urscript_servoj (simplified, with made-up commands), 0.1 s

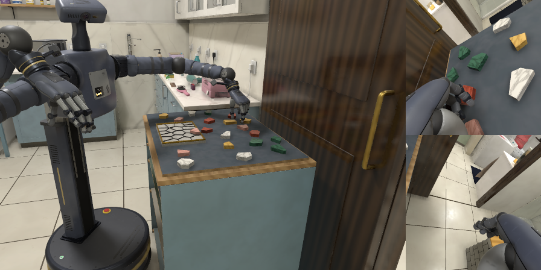R joints -28 75 71 115 87 -98 11, 367 -494 1099, 0 0 -100, 100 0 0, 96, tips 15 -12 123, 21 106 124, 4 106 125, -13 107 122, -28 104 102. L joints 87 44 -91 68 103 -51 -23, 682 256 914, 1 -1 -100, -76 65 -1, 37, tips 15 -11 124, 15 -83 126, 6 -44 74, -10 -40 66, -21 -39 59. Torso joints 639. Base. Camera 869 -1061 1334, -25 90 -36, 96 27 1
right: servoj([-0.4865, 1.3066, 1.2467, 2.0137, 1.5132, -1.7089, 0.1940])
right: rq_move(0)
right: set_thumb([0.015, -0.012, 0.123])
right: set_index([0.021, 0.106, 0.124])
right: set_middle([0.004, 0.106, 0.125])
right: set_ring([-0.013, 0.107, 0.122])
right: set_little([-0.028, 0.104, 0.102])
left: servoj([1.5203, 0.7767, -1.5873, 1.1827, 1.8025, -0.8884, -0.3984])
left: rq_move(156)
left: set_thumb([0.015, -0.011, 0.124])
left: set_index([0.015, -0.083, 0.126])
left: set_middle([0.006, -0.044, 0.074])
left: set_ring([-0.010, -0.040, 0.066])
left: set_little([-0.021, -0.039, 0.059])
set_torso([0.639])
set_base([0.000, 0.000, 0.0000])

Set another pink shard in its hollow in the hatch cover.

right: servoj([-0.4862, 1.3057, 1.2474, 2.0140, 1.5136, -1.7102, 0.1935])
left: servoj([1.4556, 0.6666, -1.4893, 0.8803, 1.9475, -1.0115, -0.7926])
left: set_index([0.016, -0.083, 0.126])
left: set_little([-0.022, -0.039, 0.059])
set_base([0.000, 0.000, 0.0005])
